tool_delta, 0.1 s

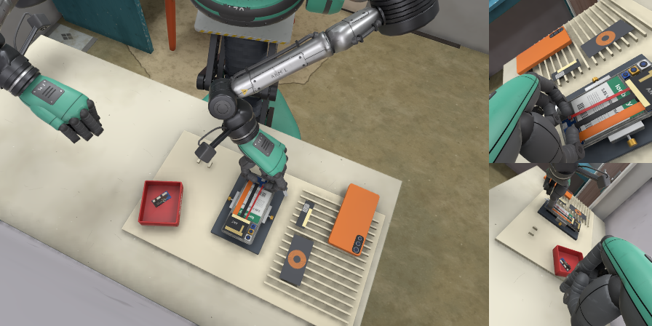R -281 591 356, 18 98 -9, 88 -20 -43, 0, tips 21 44 80, 18 47 124, 6 44 74, -10 40 67, -23 39 60. L 48 689 282, -6 99 -14, -91 0 42, 6, tips 18 -32 106, 18 -62 108, 6 -43 74, -10 -40 66, -21 -39 60. Base. Camera 720, 2 90 44, 100 -2 0

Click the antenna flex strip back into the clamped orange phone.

R500500500t500500500i500501501m500500500r500500500l500500500 L500500498500500500501t500500501i500500500m500500500r499500500l500500500
